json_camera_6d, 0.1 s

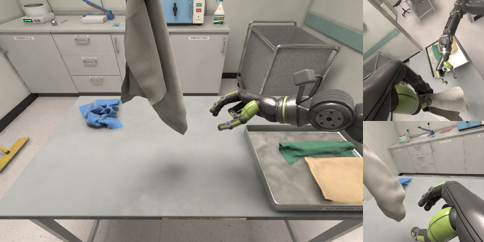R 99 -7 457, -81 49 31, -17 -71 68, 40, tips 15 20 125, 23 75 126, 6 74 125, -10 40 66, -21 39 60. L -63 -237 233, 0 74 67, -99 11 -12, 0, tips 14 -39 125, 25 -52 126, 8 -51 126, -10 -43 56, -22 -42 51. Base. Head 0 42. Camera 1349, 0 -74 -67
{"right": {"position": [0.099, -0.007, 0.457], "rotation": [-0.557, -0.500, -0.663, -0.168, -0.714, 0.679], "gripper": 0.040, "thumb": [0.015, 0.020, 0.125], "index": [0.023, 0.075, 0.126], "middle": [0.006, 0.074, 0.125], "ring": [-0.010, 0.040, 0.066], "little": [-0.021, 0.039, 0.060]}, "left": {"position": [-0.063, -0.237, 0.233], "rotation": [0.165, 0.659, -0.734, -0.986, 0.112, -0.121], "gripper": 0.000, "thumb": [0.014, -0.039, 0.125], "index": [0.025, -0.052, 0.126], "middle": [0.008, -0.051, 0.126], "ring": [-0.010, -0.043, 0.056], "little": [-0.022, -0.042, 0.051]}, "base": [0.000, 0.000, 0.000], "head": [0.000, 0.733]}

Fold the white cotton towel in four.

{"right": {"position": [0.090, -0.007, 0.469], "rotation": [-0.463, -0.541, -0.703, -0.252, -0.679, 0.689], "gripper": 0.040, "thumb": [0.015, 0.020, 0.125], "index": [0.023, 0.075, 0.126], "middle": [0.006, 0.074, 0.125], "ring": [-0.010, 0.041, 0.066], "little": [-0.021, 0.039, 0.060]}, "left": {"position": [-0.063, -0.237, 0.233], "rotation": [0.164, 0.659, -0.734, -0.986, 0.112, -0.121], "gripper": 0.000, "thumb": [0.017, -0.064, 0.114], "index": [0.020, -0.038, 0.121], "middle": [0.005, -0.041, 0.119], "ring": [-0.010, -0.043, 0.056], "little": [-0.021, -0.041, 0.051]}, "base": [0.000, 0.000, 0.000], "head": [0.000, 0.735]}
